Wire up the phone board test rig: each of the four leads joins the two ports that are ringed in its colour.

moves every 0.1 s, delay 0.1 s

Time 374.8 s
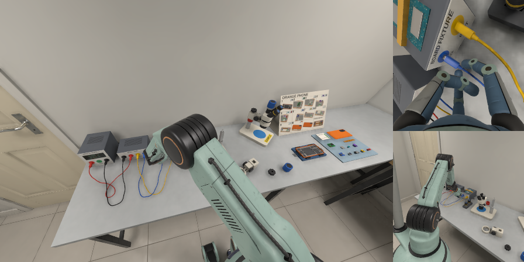C545 R441676370488582556516557420023t500528602i513508646m487508647e493559299

hold
Ri494496500m506496499
hold
Rm506497500
Ri496498499m504498500
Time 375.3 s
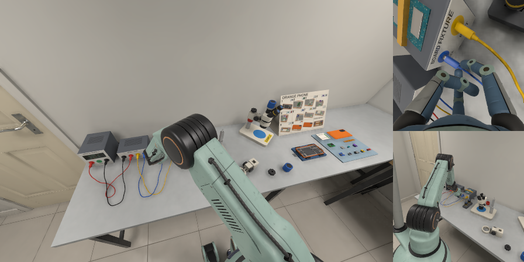C545 R441676370488582556516557420020t500528602i511506647m489506647e493559299

Ri494497498m506497499
Ri491497497m507496498
Ri489496496m509495497
Rt500500499i487495495m510495495
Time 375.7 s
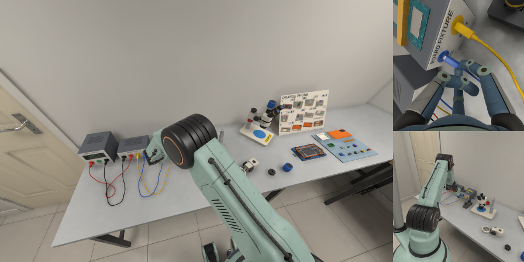C545 R441676370488582556516557420016t500528602i509505648m491505648e493559299

Ri486495493m511495493
Rt500500499i485495491m510496493
hold
hold
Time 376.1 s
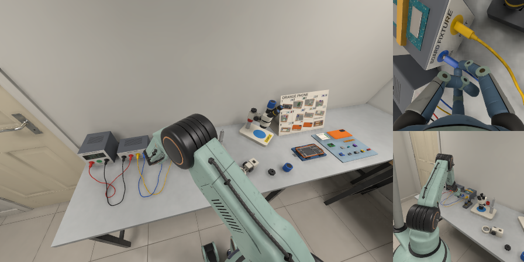C545 R441676370488582556516557420015t500528601i507504648m491504648e493559299

R500497501
R500495501500499500500
R500494502
R501494502
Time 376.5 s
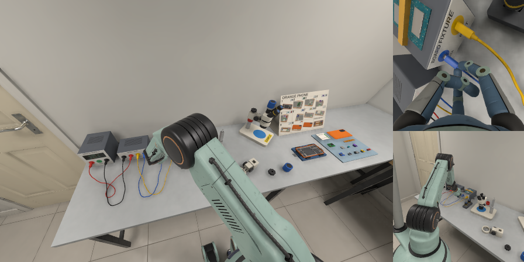C545 R441676369488582556516557420015t500528601i507504647m490504647e494558299

R501494502501499500500
R500494502
hold
hold
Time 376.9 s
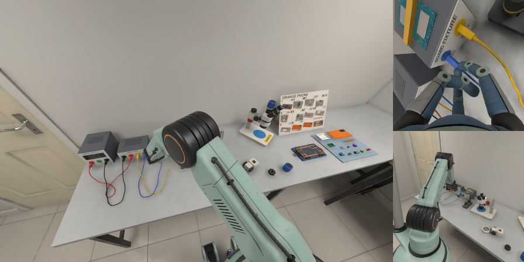C545 R441673369487582556518557420015t500528601i506505647m490504648e494556298

hold
R499500506
R499500508
R499500507t500500502i502498500m505499499
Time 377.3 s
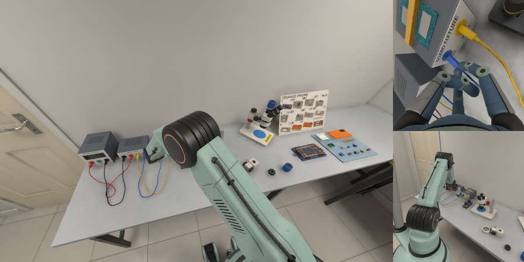C545 R441673370487582556518557420016t500528601i506506647m489505648e494556298

R499499506i503495499m508495497
Ri503490498m512492495
Ri501486496m513487492
Rt500500498i496482493m512483490
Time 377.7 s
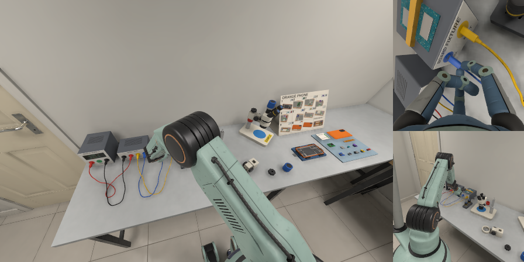C545 R441673371487582556518557420019t500528603i510508648m492509648e494556299

Ri490482492m509481490
hold
hold
Ri490503498m505500495
